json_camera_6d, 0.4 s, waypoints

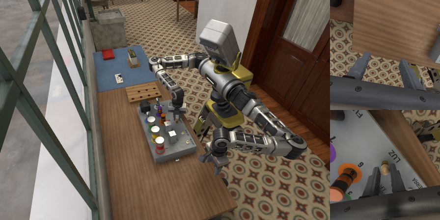R 79 56 1284, 2 73 68, 99 8 -12, 20. L 221 260 904, 1 73 68, -33 -64 69, 60. Base. Camera 1020, -2 -73 -69
{"right": {"position": [0.079, 0.056, 1.284], "rotation": [0.145, -0.679, 0.720, 0.989, 0.085, -0.119], "gripper": 0.020}, "left": {"position": [0.221, 0.260, 0.904], "rotation": [-0.945, 0.232, -0.229, -0.325, -0.643, 0.693], "gripper": 0.060}, "base": [0.000, 0.000, 0.000]}

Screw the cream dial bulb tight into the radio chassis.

{"right": {"position": [0.079, 0.056, 1.284], "rotation": [0.144, -0.679, 0.720, 0.989, 0.085, -0.119], "gripper": 0.013}, "left": {"position": [0.221, 0.260, 0.904], "rotation": [-0.945, 0.232, -0.228, -0.325, -0.643, 0.693], "gripper": 0.060}, "base": [0.000, 0.000, 0.000]}
